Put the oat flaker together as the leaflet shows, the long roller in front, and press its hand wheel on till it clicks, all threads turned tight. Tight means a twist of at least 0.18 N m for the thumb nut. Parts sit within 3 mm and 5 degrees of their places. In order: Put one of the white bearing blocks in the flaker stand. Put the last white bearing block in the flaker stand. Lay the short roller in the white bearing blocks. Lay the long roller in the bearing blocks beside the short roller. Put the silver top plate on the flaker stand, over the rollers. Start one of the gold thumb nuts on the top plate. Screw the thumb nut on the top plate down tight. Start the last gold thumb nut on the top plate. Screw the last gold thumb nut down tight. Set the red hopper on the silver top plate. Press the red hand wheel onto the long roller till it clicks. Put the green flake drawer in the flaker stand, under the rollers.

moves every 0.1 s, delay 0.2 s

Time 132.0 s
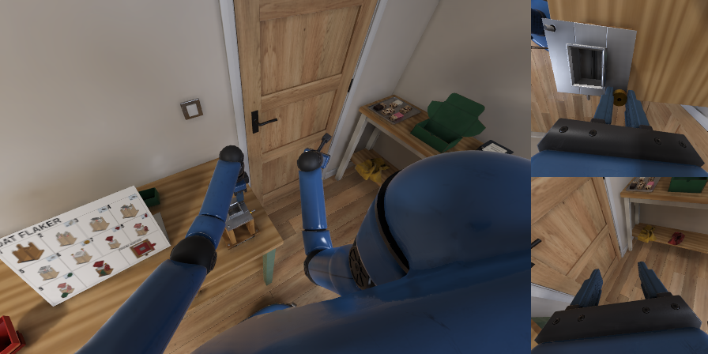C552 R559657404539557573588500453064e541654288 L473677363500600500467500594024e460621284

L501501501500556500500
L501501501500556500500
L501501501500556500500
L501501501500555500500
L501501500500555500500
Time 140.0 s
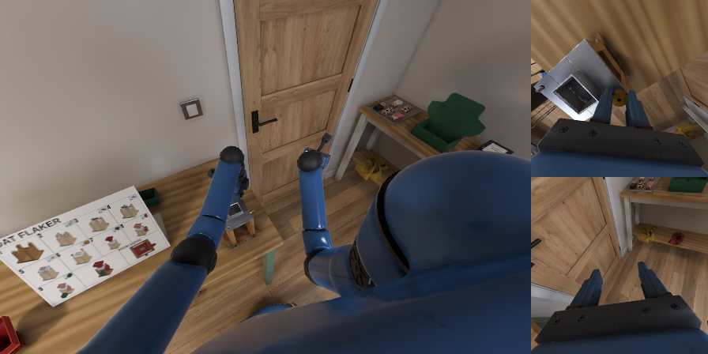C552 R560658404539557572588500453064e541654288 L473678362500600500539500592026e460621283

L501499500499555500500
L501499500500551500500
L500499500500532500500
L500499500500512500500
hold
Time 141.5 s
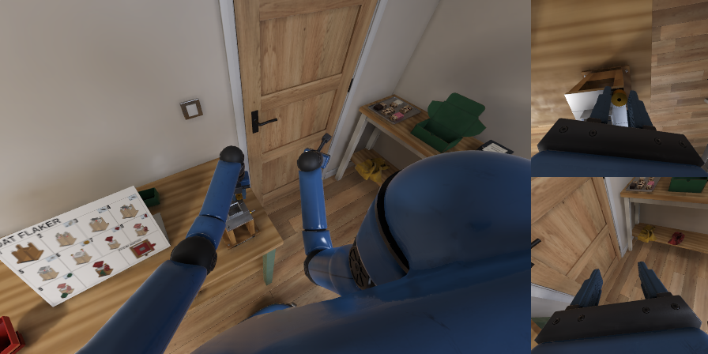C552 R559658404539557572588500453064e541654287 L473678362500600500596500528031e460621283

L500500500500449500500
L500500500500449500500
L500499500500449500500
L500499499500448500500
L500500499500448500500
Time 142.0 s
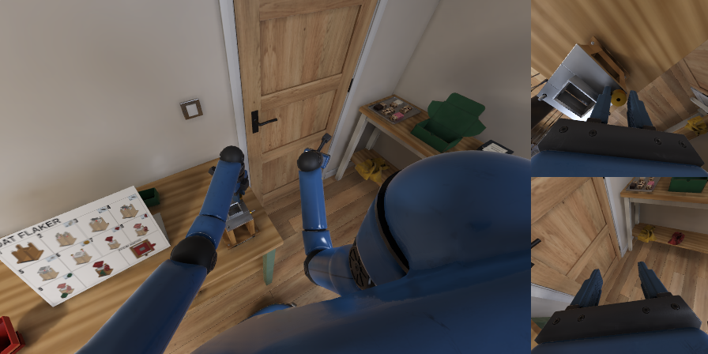C552 R559658404539557572588500453064e541654287 L473678363500600500532500595031e460621284

L500500500500449500500
L500499500500449500500
L500499500500449500500
L500500499500449500500
L500500500500449500500
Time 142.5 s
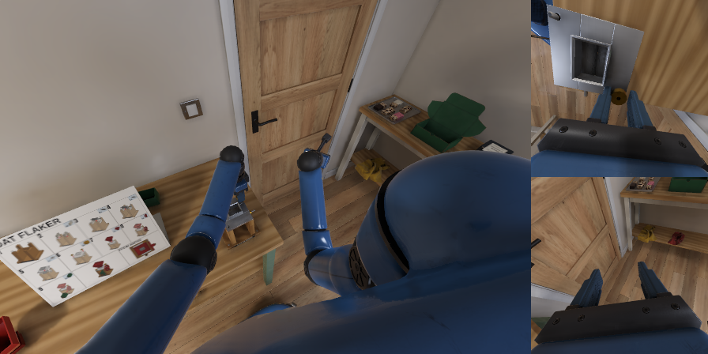C552 R559658404539557572588500453064e541654287 L473678363500600500439500579031e460621284

L500500500500449500500
L500500500500448500500
L500500499500448500500
L500499499500449500500
L500499500500449500500
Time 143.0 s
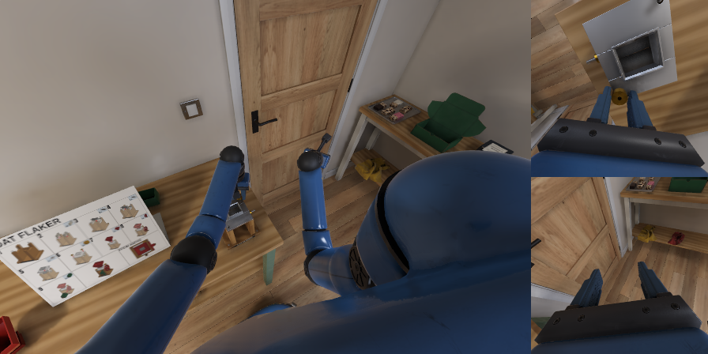C552 R559658404539557572588500453064e541654287 L473678363500600500400500494031e460621284

L500500500500449500500
L500500500500449500500
L500500500500449500500
L500499500500449500500
L500499499500449500500
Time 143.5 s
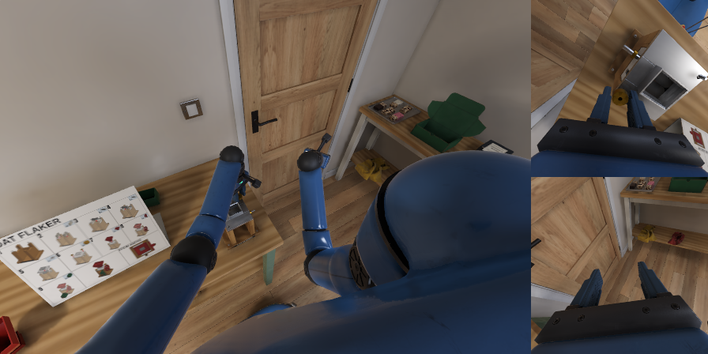C552 R559658404539557572588500453064e541654287 L473678363500600500449500414031e460621284

L500500499500448500500
L500500500500448500500
L500500500500449501500
L500499500500449501500
L500500500501449500500
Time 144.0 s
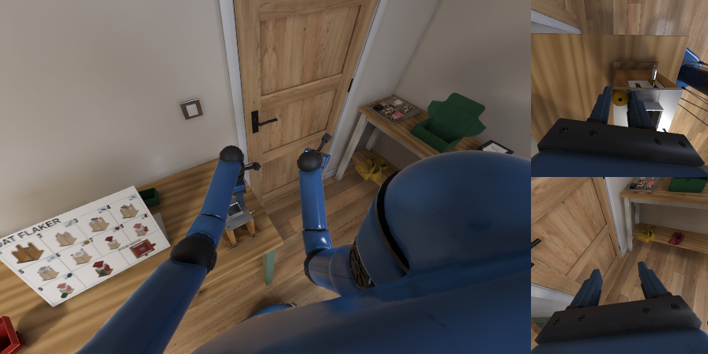C552 R560658404539557572588500453064e541654288 L473678363500600500551500414031e460620284

L500500500501452500500
L500500499500470500500
hold
L500499500500499500500
hold
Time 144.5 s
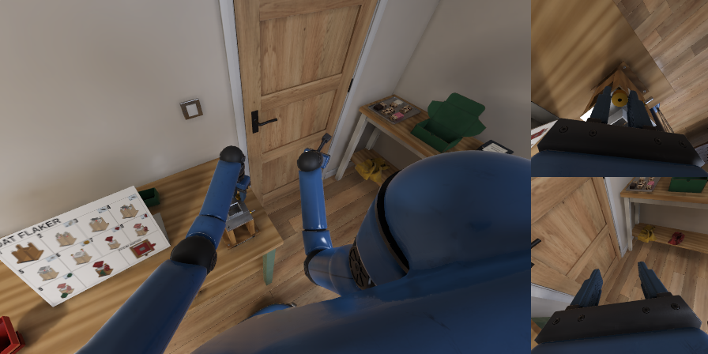C552 R559658404539557572588500453064e541654288 L473678362500600500593500463031e460621284

L500500500500500500490
hold
hold
hold
L499499500500500500494
hold
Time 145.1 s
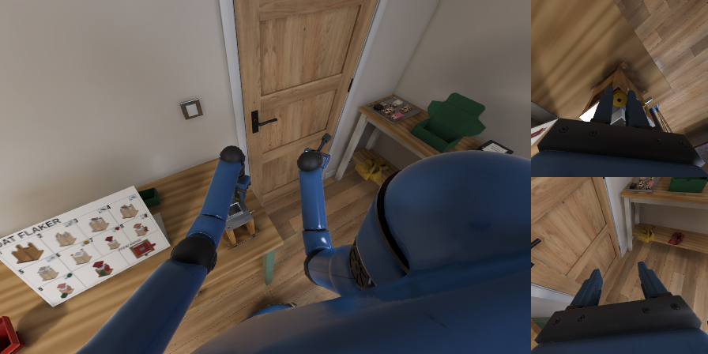C552 R559658404539557572588500453064e541654288 L473678363500600500593500463025e460621284

L499499500500504500500
L500499500500522500500
L499499500500541500500
L499499500500549500500
L499499500500551500500
L499499500500552500500
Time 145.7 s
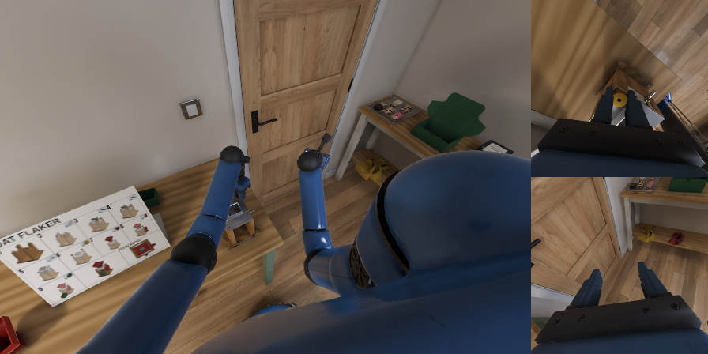C552 R559658404539557572588500453064e541654288 L473678362500600500576500436024e460621284

L499499500500552500500
L499499501500551500500
L499499501500551500500
L499499501500552500500
L498499501500552500500
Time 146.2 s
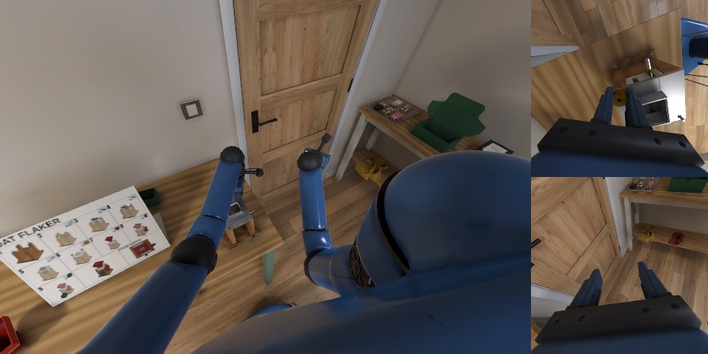C552 R559658404539557572588500453064e541654288 L474678362500600500490500400024e460621283

L499499502500551500500
L499499502500551500500
L499499502500552500500
L499499502500552500500
L499499502500551500500
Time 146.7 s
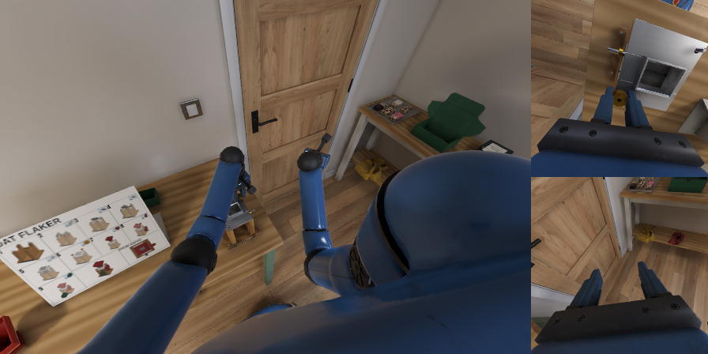C552 R559657404539557573588500453064e541654288 L473678362500600500412500452024e460621284

L500499502500551500500
L500499502500551500500
L500499502500552500500
L500499502500552500500
L501499502500551500500
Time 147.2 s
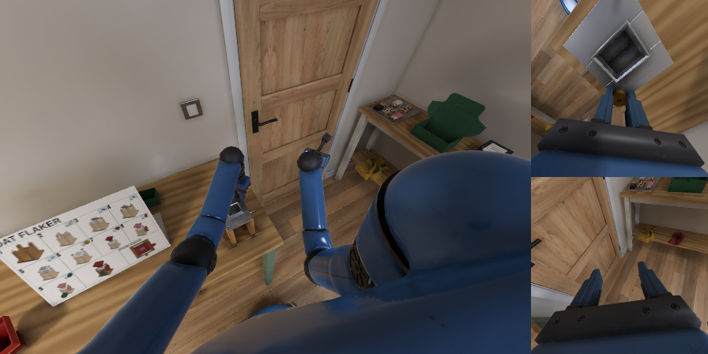C552 R560658404539557573588500453064e541654288 L473678362500600500411500546024e460622283

L501499502500551500500
L501499502500552500500
L501499502500552500500
L501499501500552500500
L501499501500551500500
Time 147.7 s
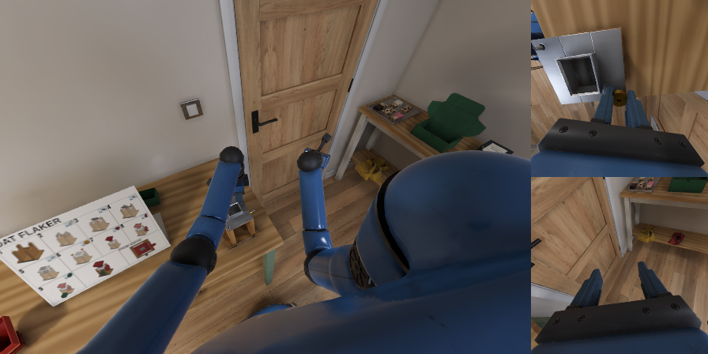C552 R560658404539557573588500453064e541654288 L473678362500600500488500599024e460621283

L501499501500551500500
L501499500500552500500
L501499500500552500500
L501498500500551500500
L501498500500547500500
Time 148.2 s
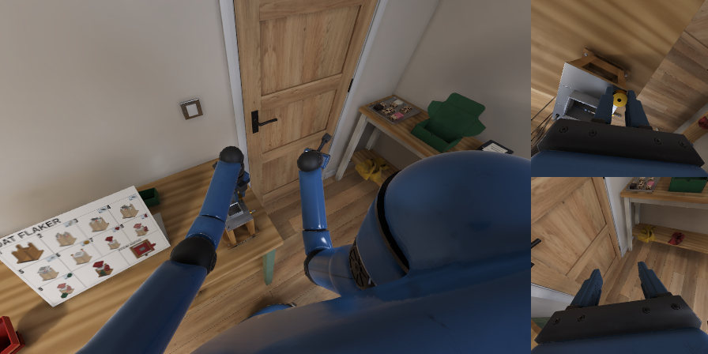C552 R560658404539557572588500453064e541654288 L473678362500600500576500565024e460621283

L500498500500530500500
hold
hold
L500498500500500500500
L500498500500500500510
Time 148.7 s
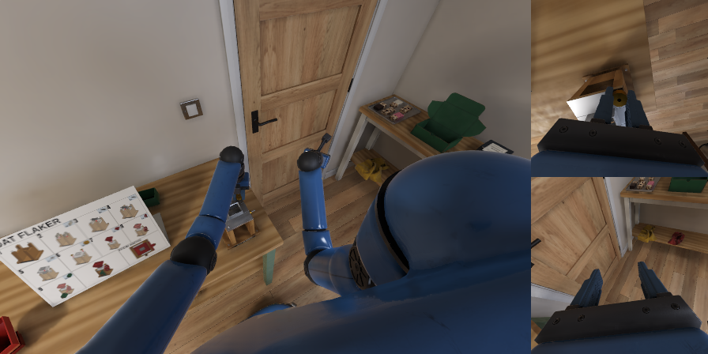C552 R559658404539557572588500453064e541654287 L473678362500600500600500505024e460621283

L500498500500500500507
hold
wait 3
L500501499500496500500
L500501499500477500500
L500500499500456500500
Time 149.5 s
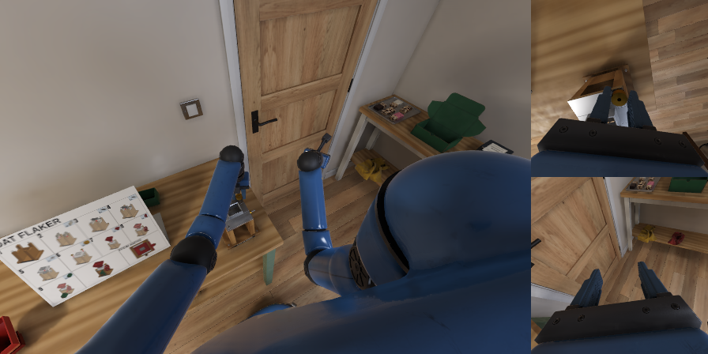C552 R559658404539557572588500453064e541654288 L473678363500600500600500505031e460621284

L500500499500447500500
L500500499499445500500
L500500500499445500500
L500499500500445500500
L500500500500445501500
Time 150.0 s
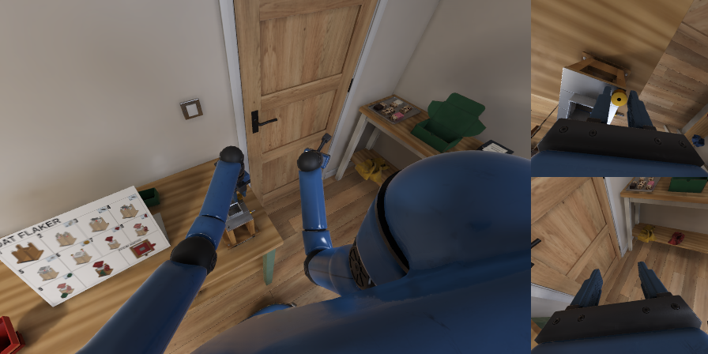C552 R559658404539557572588500453064e541654288 L473678362500600500569500573031e460621284

L500500500500445501500
L500499500500445500500
L500500499500445500500
L500500499500445500500
L500500500500445500500
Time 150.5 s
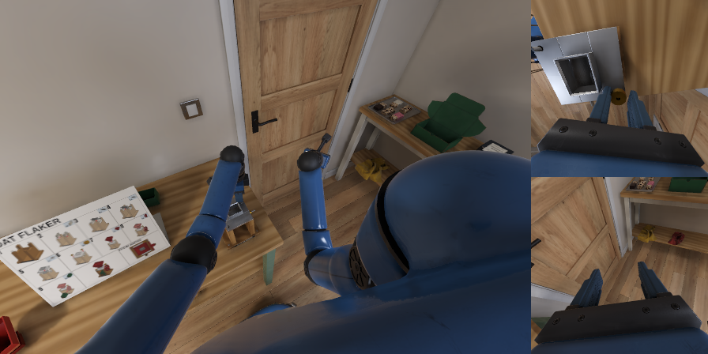C552 R559658404539557572588500453064e541654287 L473678363500600500462500592031e460621284

L500499500500446500500
L500499500500445500500
L500500499500445500500
L500500499500445500500
L500500500500445500500
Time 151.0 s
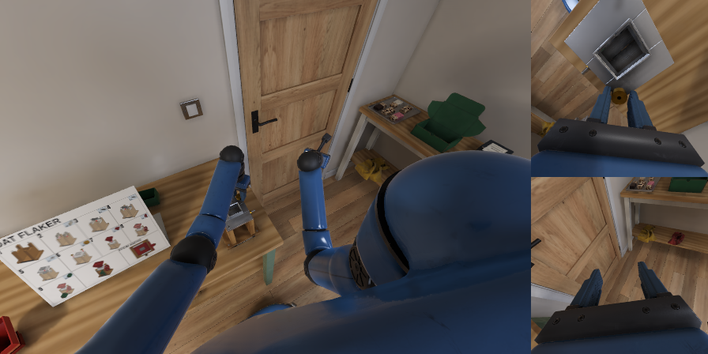C552 R559658404539557572588500453064e541654287 L473678363500600500403500524031e460621284

L500499500500445500500
L500499500500445500500
L500500500500445501500
L500500500500445501500
L500499500501445500500
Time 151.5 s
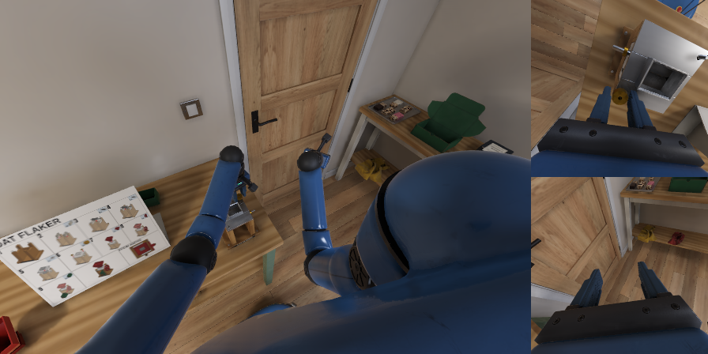C552 R559658404539557572588500453064e541654287 L473678363500600500431500428031e460621284

L500499499501445500500
L500500499500445500500
L500500500500445500500
L500500500500445500500
L500500500500445500500
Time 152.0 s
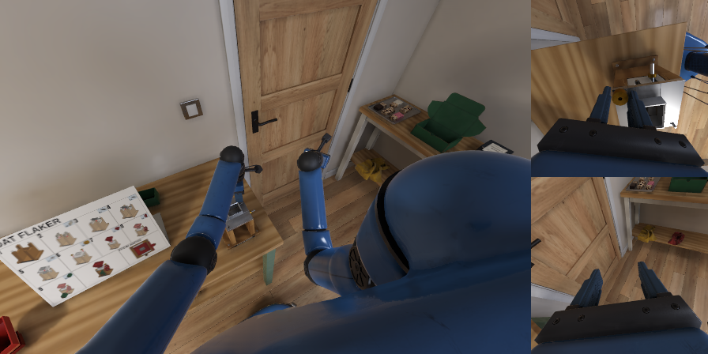C552 R559658404539557572588500453064e541654288 L473678362500600500527500404031e460621284

L500499500500449500500
L500499500500468500500
hold
hold
hold
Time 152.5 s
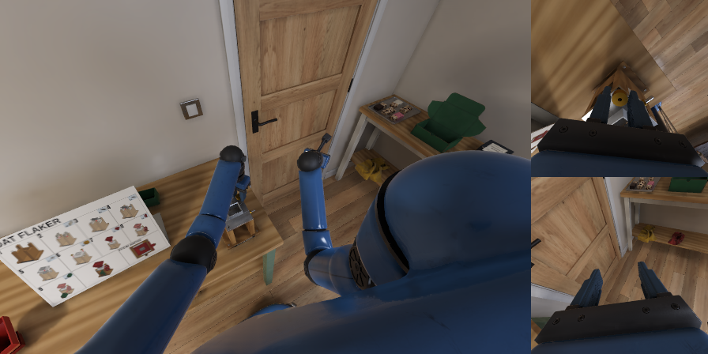C552 R559658404539557572588500453064e541654287 L473678363500600500593500463031e460620284

L500500499500500500489
hold
hold
hold
hold
hold
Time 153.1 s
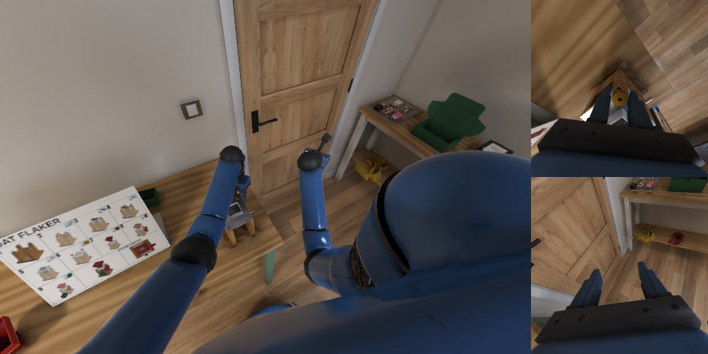C552 R559658404539557572588500453064e541654287 L473678362500600500593500463030e460621284

L500500500501512500500
L500500500500535500492
L500499500500550500500
L499499500500554500500
L499499501500555500500
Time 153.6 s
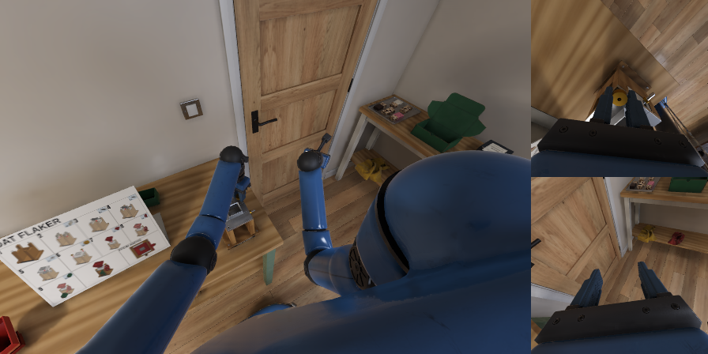C552 R559658404539557572588500453064e541654288 L473678362500600500581500441026e460621284

L499499501500555500500
L499499501500555500500
L499499501500555500500
L499499501500555500500
L499499501500555500500
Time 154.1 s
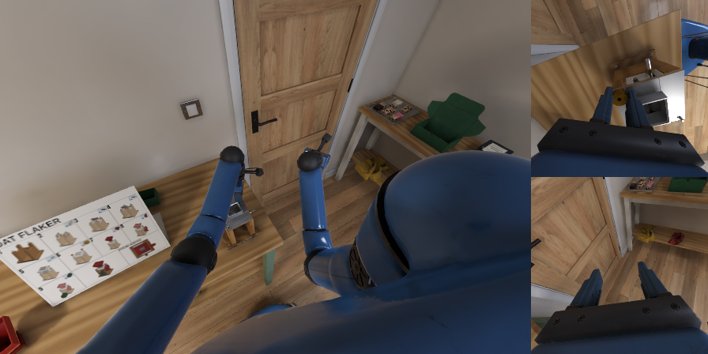C552 R559658404539557573588500453064e541654288 L473678362500600500490500400026e460621284

L499499501500555500500
L499499502500555500500
L499499502500555500500
L499499502500555500500
L500499502500555500500
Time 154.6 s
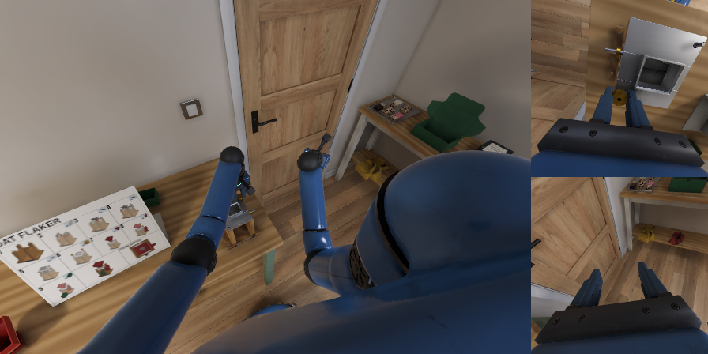C552 R559658404539557573588500453064e541654288 L473678362500600500409500458026e460621283

L500499502500555500500
L500499502500555500500
L500499502500555500500
L500499502500555500500
L500499502500555500500
